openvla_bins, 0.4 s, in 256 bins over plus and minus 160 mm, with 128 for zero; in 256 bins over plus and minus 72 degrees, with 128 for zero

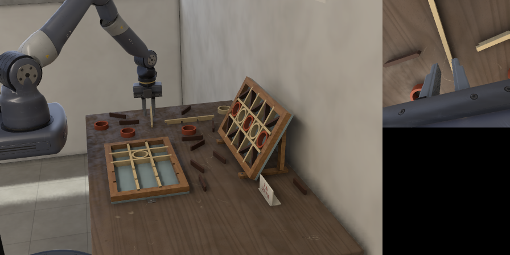R -168 -60 1868, 3 91 41, 100 -6 6, 22. Base. Camera 755, -2 -91 -41

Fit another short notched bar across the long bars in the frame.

128 125 138 128 128 128 51 128 128 128
